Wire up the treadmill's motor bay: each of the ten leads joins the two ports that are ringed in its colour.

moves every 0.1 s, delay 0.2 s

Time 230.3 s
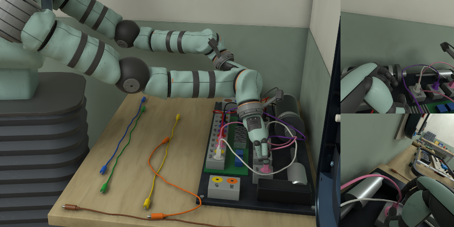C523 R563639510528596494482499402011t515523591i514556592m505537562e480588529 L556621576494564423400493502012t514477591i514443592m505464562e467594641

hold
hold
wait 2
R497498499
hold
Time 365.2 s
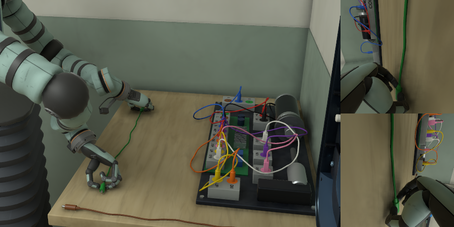C523 R462656502499572431600500499005t514526590i515550592m505536562e450582472 L481656625511572568401501515004t514474591i515451592m506463562e401613651

Rt500499500i500499500 Lt501491495i502509494m500500498
R499496500t501506497i502493496m500500499 L499496500t502485491i503514489m500500497
R500480502503500499500t502513493i503487491m500500497 L500479498497499499500t501489495i502510494
R503463505507501498500t502515492i503486490 L500462495493498499500t500493497i501507496m500500497
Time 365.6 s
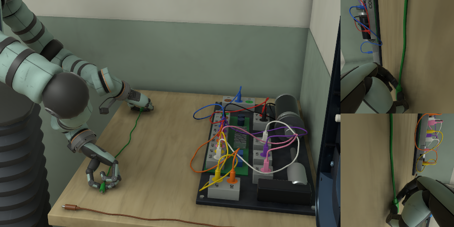C523 R462655502499572431600500499003t514527590i516548592m505536562e451582472 L481655625511572568401500515003t515473590i516453591m506463560e401613651

R505459508512502498500t501513493i502488492m500500497 L499458492488496498500t500492496i501508495e501500501
R508461511515502497500t502515492i503487491m500500497 L500461490485495497500t501490495i502509494m500500497
R510464513517503497500t502516491i503485490 L501465489483494497500t501488494i502511493
R511466514517503497500t502517490i504484489m500500497 L501467487483494497500t502486493i503513492m500500497
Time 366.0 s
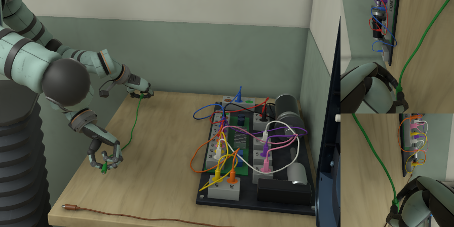C523 R465640506501583444600497497002t515527590i516548592m505537558e452571465 L481639622510582556401506510003t515473590i515453591m506463557e401613651

R511469515517503497500t502519489i504482488 L501469487483494496500t502485492i503514490
R511471515517503497500m500500497 L501471487483494496500t502484491i502516489m500500498e504504487
R511473515517503497500 L500474487483495497500m500499498e505504487
R510475514517503496500 L500476488483495497500t502483490e504505485
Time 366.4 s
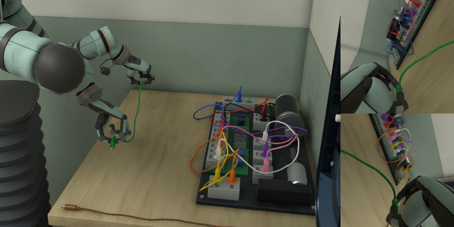C523 R470627514502594467599495491002t515527591i515548592m505537555e451562459 L482626616511594533401512498003t515473590i515452592m506463554e402616646

R508479511517502496500m500501499 L500478490483494497500i504516488e503505486
R506482508516502497500 L500481492485494497500
R503488505510502498500 L499488495491497498500
L499496499497499499500
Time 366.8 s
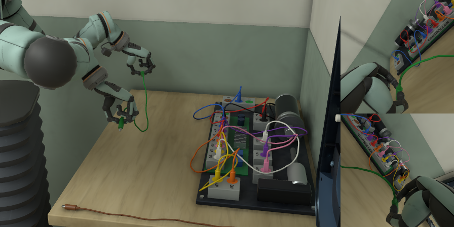C523 R475618520506599492599493486002t515527591i515547592m505537553e448559453 L483617610513599509402514487003t515473590i515453592m506462553e403618639

L499499501
hold
hold
hold
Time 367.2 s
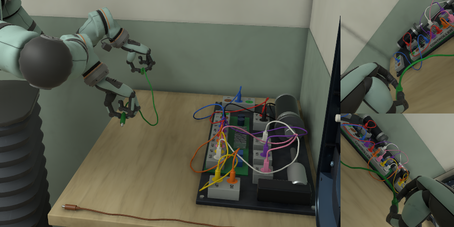C523 R475617520506600495599493485003t515527591i515547592m505537553e447559453 L483617610514599507402515485003t515473590i515453592m506462553e403618639

R498500499
hold
hold
hold
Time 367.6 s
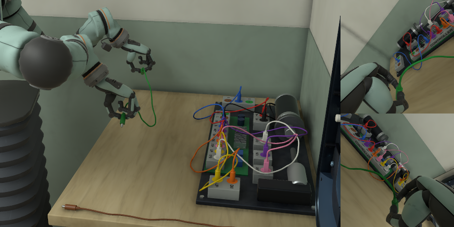C523 R475617520506600495599493485003t515527591i515547592m505537553e447559453 L483617610514599507402515485003t515473590i515453592m506462553e403618639

B503502500
B514507500
B528514499
B539520499
B546523499
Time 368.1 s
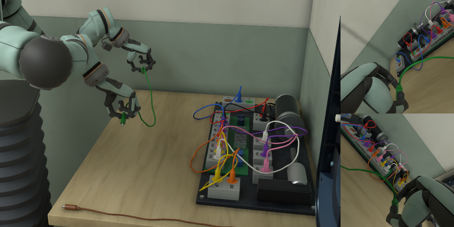C523 R477616521507600495598492485003t515527591i515547592m505537553e453559456 L485616611515599507402516486003t515473590i515453592m506462553e409618643

B548524499
B543522499
B533517499
B520510499
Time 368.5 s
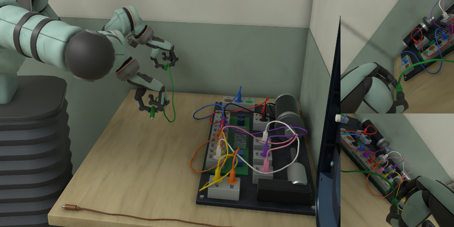C523 R499618535506600494599493484003t515527591i515547592m505537553e471559468 L507618624513599507402514486003t515473590i515453592m506462553e428618654

hold
hold
hold
hold
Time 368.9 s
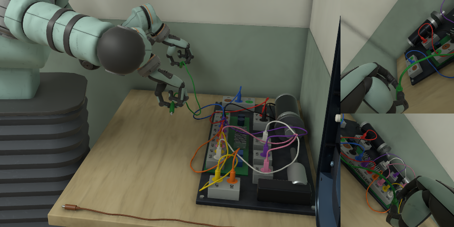C523 R504617538506600494598493484003t515527591i515547592m505537553e476559470 L513617628514599507402515486003t515473590i515453592m506462553e433618657

hold
hold
hold
hold
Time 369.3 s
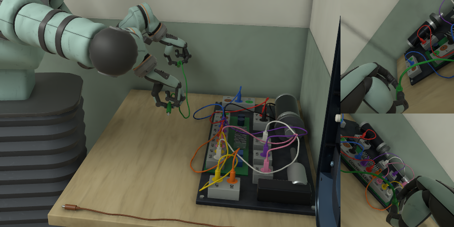C523 R504617538506600494598493484003t515527591i515547592m505537553e476559471 L512617628514599507402515486003t515473590i515453592m506462553e433618657

hold
hold
hold
hold
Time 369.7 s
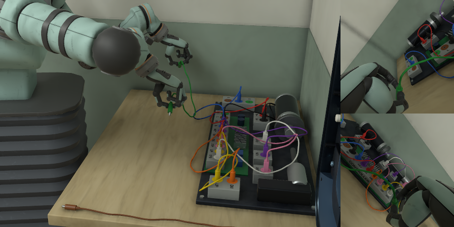C523 R504617538507600495598493484003t515527591i515547592m505537553e476559471 L512617628514599507402515486003t515473590i515453592m506462553e433618657

hold
hold
hold
hold
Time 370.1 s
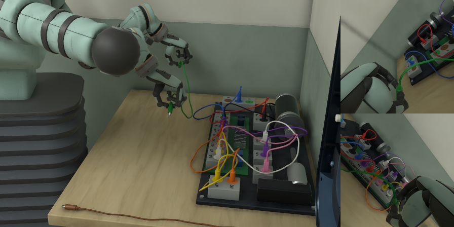C523 R504617538506600494598493484003t515527591i515547592m505537553e476559471 L513617628514599507402515486003t515473590i515453592m506462553e433618657

R502496504507498500500 L500496500498500501500
R508494510514496501500 L501495500496500501500
R515494518517495500500 L502498499495500501500
R520496526517495500500 L503501498494500502500
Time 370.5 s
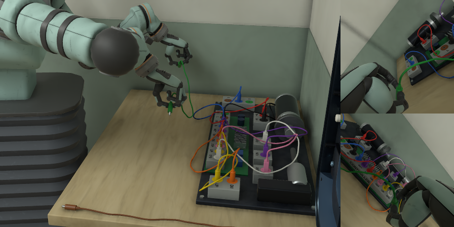C523 R505616539506600502599494486003t515527591i515547592m505537553e474559468 L513616628513599505402514486003t515473590i515453592m506462553e434618657

R524498534517495500500 L504504498494499502500
R527498539517495500500 L505506498495499501500
R529497540515495500500 L506509498495500501500
R528496539514496500500 L506510497495500502500
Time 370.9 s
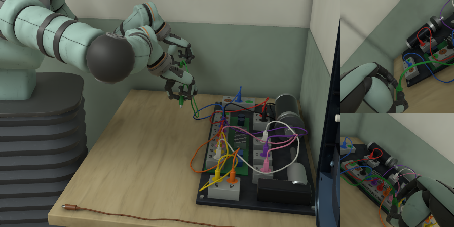C523 R514616552504596526600498492003t515527591i515547592m505537553e475564471 L514618626511599496402510484003t515473590i515453592m506462553e434618656

R528495540514496500500e512511524 L506511497495500502500
R528496540515496500500e512510526 L506511497495500501500
R528497540515496499500 L506511497495500501500
R529498540515496499500 L505509497494500501500
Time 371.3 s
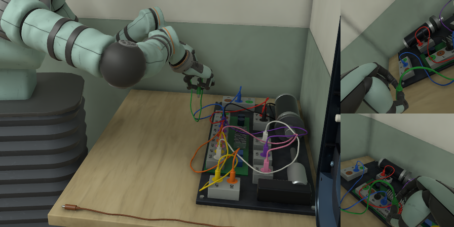C523 R527614570500589546600501498003t515527591i515547592m505537553e480568481 L518623625508599489402506483003t515473590i515453592m506462553e434618656

R528503538515496500500 L504506497494500501500
R526511536516496500500 L504505498495500502500
R522525530515496500500 L503506499495499502500
R517537523512497499500 L502509499495499501500
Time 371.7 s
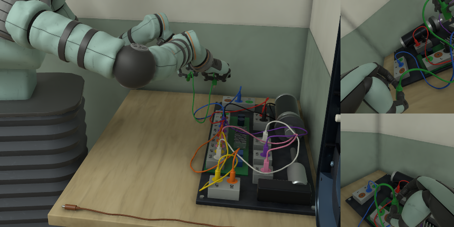C523 R540615588496577564600501505003t515527591i515547592m505537553e484575495 L520627623506598481401502483003t515473590i515453592m506462553e434618655

R510544516507498499500 L500512499497500500500
R505543510 L499512499498500500500
R502527505 L498507500
L499501500500500500500
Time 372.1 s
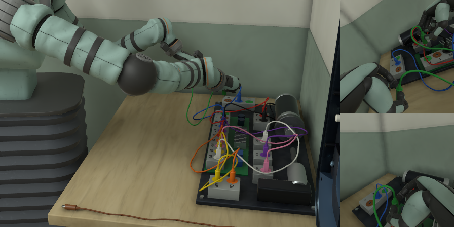C523 R546631597492567574599500510003t515527591i515547592m505537553e483584507 L521632623504597475402500482003t515473590i515453592m506462553e433619655

R499500499500501500500
hold
hold
R498503500497500498500
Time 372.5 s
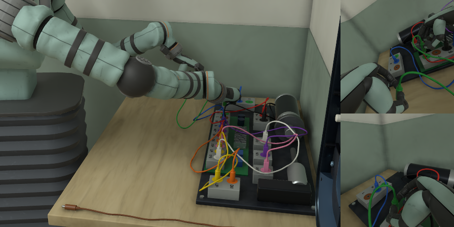C523 R547636598493567574600500510003t515527591i515547592m505537553e482585509 L521634623504597475402499482003t515473590i515453592m506462553e432619656

R499508500495501496500
R499507500
R498505500499500499500
R499503500
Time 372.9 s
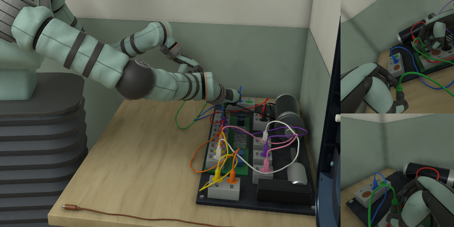C523 R547639598496570571600497509003t515527591i515547592m505537553e481588510 L521634623504597475402499482003t515473590i515453592m506462553e432619656

R499502499
R498501499
R498501500
hold
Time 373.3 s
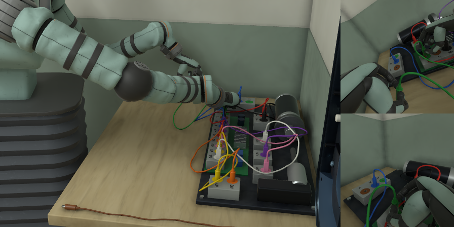C523 R547641598496570571600497509003t515527591i515547592m505537553e480589511 L521634623504597475402499482003t515473590i515453592m506462553e432619656

hold
R499502499502500500500t502522485i505480484
R499504499504500500500t504528478i507475477
R498505499t504528477
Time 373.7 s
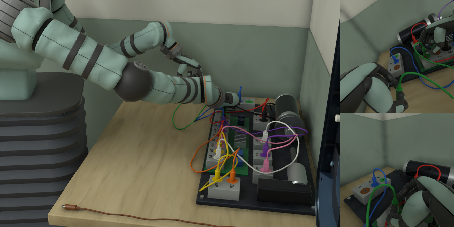C523 R547641598496570571600497509003t515527591i515547592m505537553e480589511 L521634623504597475402499482003t515473590i515453592m506462553e432619656

R498505500t504529477i507474476m500500499
R498505500
Ri507473475 L499499500
Rt502528476
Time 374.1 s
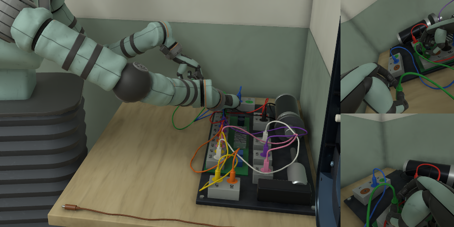C523 R547642598496568574600496509002t517528591i515548592m505537553e480589512 L521633623504597475402499482003t515473590i515453592m506462553e432619656

hold
hold
hold
hold
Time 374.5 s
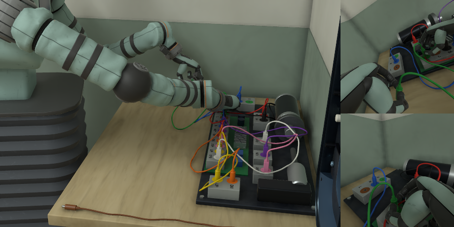C523 R547643598496568574600496509002t518528591i515548592m505537552e480589512 L521634623504597475402499482003t515473590i515453592m506462553e432619656

hold
R499500500t501524483i506476481
R499499500t499510494i502489494
Rt500499500i500501500
R499498500499501500500
R498497500494501500500t500498500i500503500
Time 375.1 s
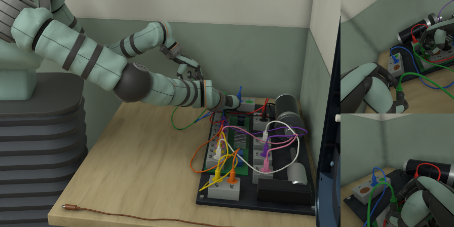C523 R547643598496568573600496509002t518528591i515548593m505537552e480589512 L521634623504597475402499482003t515473590i515453592m506462553e432619656

R498495500489500500500t500498500i500503500e505490504
R498493501486500499500t500495499i499505499m500500501e508486506
R498493501485500499500t498497499m500499505 Lt501484490
R498494501485500500500t498499500
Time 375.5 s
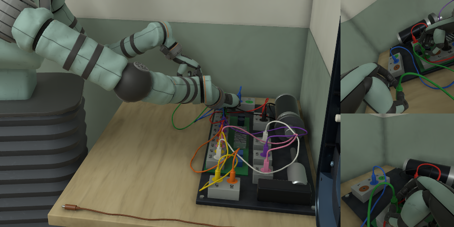C523 R547642598496576565600497509006t518526591i515551593m505537552e482587513 L521633623504597475402499482003t515473590i515453592m506462553e432619656

R499493500485500500500t498501500m500500505
R498494500485500500500i500499500m500500505
R498494501485500500500t499501500i500499500m500500505
R498493501485500499500
